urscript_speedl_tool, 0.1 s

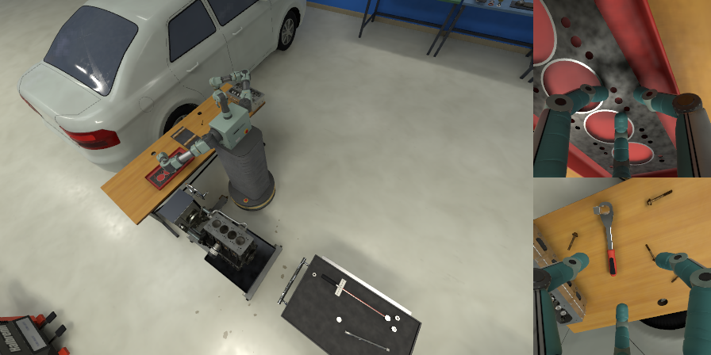R -569 1490 1715, 0 100 0, -100 0 -5, 89, tips 0 -52 146, 46 27 147, -45 26 147. L -1053 1744 1118, -6 100 5, 79 8 -61, 35, tips 0 24 145, 22 -14 146, -22 -14 146. Base. Camera 2515, -7 87 49, 100 9 0

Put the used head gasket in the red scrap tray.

speedl(in_tool([0.000, 0.000, 0.000, 0.00, 0.00, 0.00]), a=5) # right
rq_move(96) # right
set_thumb([0.000, 0.000, 0.000]) # right
set_index([0.000, 0.000, 0.000]) # right
set_middle([0.000, 0.000, 0.000]) # right
speedl(in_tool([0.001, 0.001, 0.007, 0.00, 0.00, 0.00]), a=5) # left
rq_move(219) # left
set_thumb([0.000, 0.000, 0.000]) # left
set_index([0.000, 0.000, 0.000]) # left
set_middle([0.000, 0.000, 0.000]) # left
set_base([0.000, 0.000, 0.00])
